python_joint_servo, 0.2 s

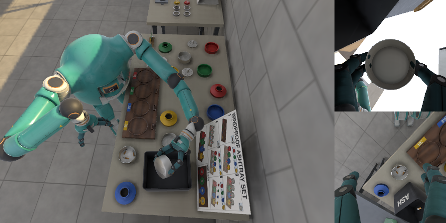R joints 103 80 -40 124 116 -111 -15, 378 -224 226, 0 0 -100, 0 100 0, 126, tips 0 -75 146, 12 74 147, -12 74 147. L joints 92 28 -33 51 -55 54 -16, 692 -91 220, 15 -98 -10, 80 6 60, 82, tips 0 51 145, 12 -48 146, -12 -48 147. Torso joints 400. Base. Camera 823 -181 992, -36 31 -88, 68 74 -1
right.servo_j([1.803, 1.388, -0.705, 2.157, 2.018, -1.931, -0.258])
right.gripper.move(0.126)
right.move_thumb(0.000, -0.075, 0.146)
right.move_index(0.012, 0.074, 0.147)
right.move_middle(-0.012, 0.074, 0.147)
left.servo_j([1.614, 0.486, -0.582, 0.891, -0.965, 0.943, -0.283])
left.gripper.move(0.082)
left.move_thumb(0.000, 0.051, 0.145)
left.move_index(0.012, -0.048, 0.146)
left.move_middle(-0.012, -0.048, 0.147)
torso.move(0.400)
base.move(0.000, 0.000, 0.000)

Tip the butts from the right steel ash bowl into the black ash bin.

left.servo_j([1.609, 0.467, -0.542, 0.820, -0.844, 1.002, -0.101])
left.gripper.move(0.067)
left.move_thumb(0.000, 0.016, 0.139)
left.move_index(0.012, -0.017, 0.142)
left.move_middle(-0.012, -0.017, 0.142)
